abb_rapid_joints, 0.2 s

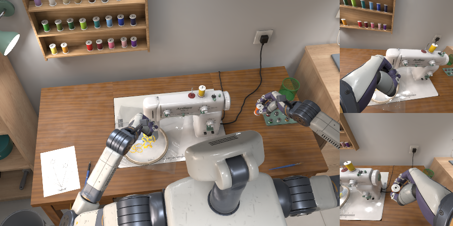R joints 13 80 -16 126 63 -45 74, 507 -284 264, 19 57 -80, 96 -28 2, 18, tips 16 31 123, 20 63 126, 4 64 126, -13 57 122, -28 58 109. L joints 13 39 -13 134 43 -71 68, 482 133 241, 12 -69 -71, -99 -17 0, 0, tips 22 -44 80, 17 -47 124, 6 -43 74, -10 -40 67, -22 -38 60. Torso joints 709. Camera -271 192 1402, 57 -9 -82, -13 -99 1
T_ROB_R: MoveAbsJ [13.4,80.2,-16.2,125.7,62.5,-44.8,73.9], vmax, fine, tool0;
T_ROB_R: g_MoveTo 18.0;
T_ROB_R: Set_thumb [15.8,30.6,123.5];
T_ROB_R: Set_index [20.3,62.8,125.6];
T_ROB_R: Set_middle [3.6,64.3,125.8];
T_ROB_R: Set_ring [-12.5,56.6,121.8];
T_ROB_R: Set_little [-28.0,58.4,109.4];
T_ROB_L: MoveAbsJ [13.2,38.5,-13.3,133.5,43.4,-71.0,67.7], vmax, fine, tool0;
T_ROB_L: g_MoveTo 0.0;
T_ROB_L: Set_thumb [21.5,-44.2,80.3];
T_ROB_L: Set_index [17.3,-47.3,124.4];
T_ROB_L: Set_middle [5.9,-43.4,74.2];
T_ROB_L: Set_ring [-10.1,-40.3,66.5];
T_ROB_L: Set_little [-22.2,-38.3,59.6];
Set_torso [708.9];

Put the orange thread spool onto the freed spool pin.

T_ROB_R: MoveAbsJ [28.2,72.4,-18.8,123.4,72.5,-56.8,62.7], vmax, fine, tool0;
T_ROB_R: g_MoveTo 3.6;
T_ROB_R: Set_thumb [17.3,51.6,115.2];
T_ROB_R: Set_index [20.3,47.9,120.5];
T_ROB_R: Set_middle [4.3,55.1,122.4];
T_ROB_R: Set_ring [-12.6,56.5,121.8];
T_ROB_L: MoveAbsJ [13.3,38.5,-13.3,133.4,43.5,-71.0,67.6], vmax, fine, tool0;
T_ROB_L: Set_thumb [22.1,-44.2,80.6];
T_ROB_L: Set_index [17.1,-47.0,124.4];
T_ROB_L: Set_middle [5.9,-43.4,74.1];
T_ROB_L: Set_ring [-10.2,-40.3,66.4];
T_ROB_L: Set_little [-22.1,-38.3,59.6];
